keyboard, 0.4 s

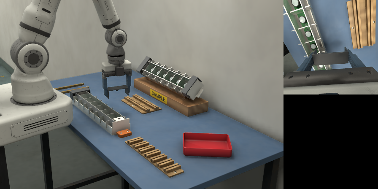R -98 561 1501, 0 100 1, 92 0 38, 86. Base. Camera 670, 0 36 93, 100 0 0

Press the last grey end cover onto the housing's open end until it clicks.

> d11 f1 s95 q7 x10
